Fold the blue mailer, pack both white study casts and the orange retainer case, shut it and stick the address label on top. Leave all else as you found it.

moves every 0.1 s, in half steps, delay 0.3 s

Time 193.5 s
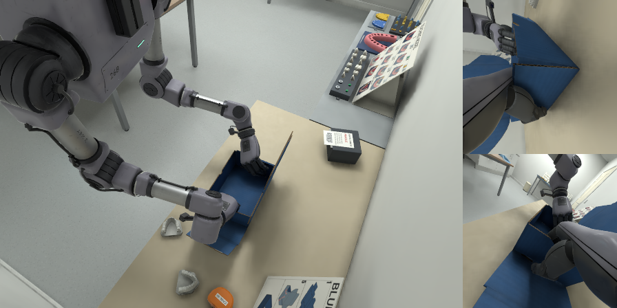C552 R495727361506598517539482590017t515531624i522563625m505563626r488563622l468564609e415666361 L531730406562575477532503595006t513464624i521443625m505442625r488441621l469441609e437666454

R494500506508504498500t501513496i499493498m500496498r500495500l501495500 Ll503503499
R492502507508504498500t500502500i500498500m500497500r500497500l500499500 Ll503503499
R492502507506506498500t500501501i500496500m500496500r500495500l501497500 Lt501488496l503503499
R492500507504506499500t500497502m500497501r500495500l501496500 Lr500501500l503503499
R490500507504504499500t500501501i500496500m500496500r500495500l501496500 Ll503503499
R495500504502502499500t500503500i500496500m500496500r500495500l501496500 Ll503503499
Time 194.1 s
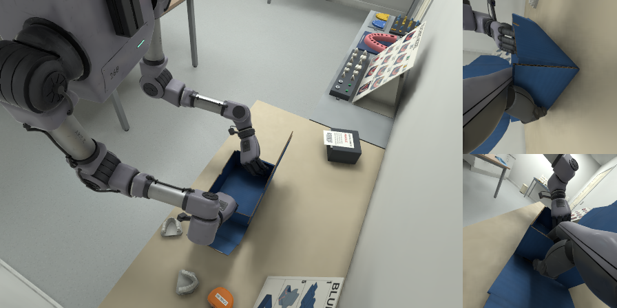C552 R494727363508598521541478589006t515538623i521558625m505559625r488558622l469560609e413666361 L531730406562575477532503595006t513464624i521443625m505442625r488441621l470442610e437666454

R498502501t500499500i500496500m500495500l501496500 Lr500502499l503502499
Ri500495500m500496500r500499499l501496500 Ll503502499
Rt502517494i499493497m500498498r500496498l501496500 Li500501500l503502499
Rt504533485i499486493m500495496r500495498 Ll503502500
Rt507543475i498481488m500491494r500494497 Ll503502500
